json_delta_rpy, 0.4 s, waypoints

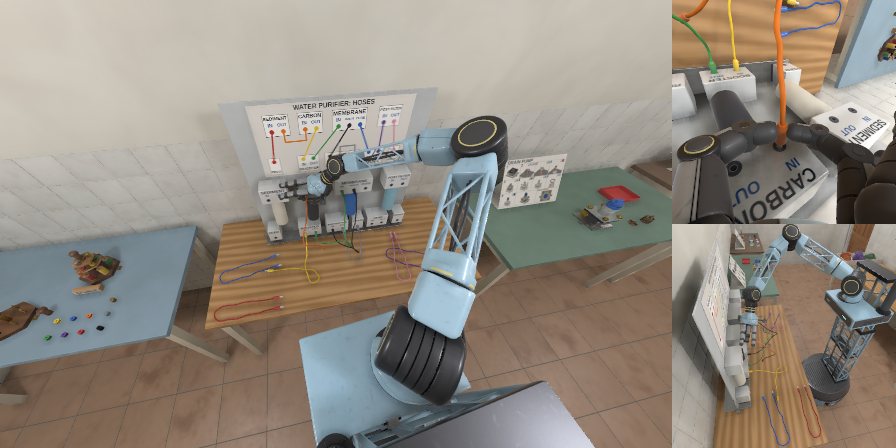R 793 110 1150, 27 53 -80, 4 83 56, 7, tips 0 -19 157, 30 126 155, 0 12 160, -30 126 156. Base. Head -16 50. Camera 13 182 1891, 62 -18 -77, -28 -96 0

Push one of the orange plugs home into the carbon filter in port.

{"arm": {"position": {"x": 6.0, "y": -0.9, "z": 0.1}, "grip": 0.00, "thumb": {"thumb_x": 0.0, "thumb_y": 8.5, "thumb_z": -4.9}, "index": {"index_x": 0.0, "index_y": 0.1, "index_z": -0.1}, "middle": {"middle_x": 0.0, "middle_y": -12.4, "middle_z": -6.5}, "ring": {"ring_x": 0.0, "ring_y": 0.2, "ring_z": -0.1}}, "base": {"forward": 0.1, "left": 0.0, "turn_left": 0.0}}
